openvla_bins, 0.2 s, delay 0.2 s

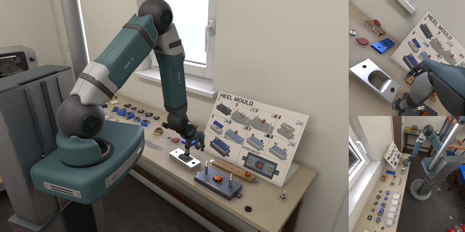R 89 157 1058, 1 89 46, 76 -30 58, 51, tips 15 2 124, 15 92 126, 6 43 74. Base. Camera 682, -2 -90 -43

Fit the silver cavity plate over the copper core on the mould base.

118 134 144 133 126 133 139 128 128 128 128 128 128 128 128 128 128 128 128
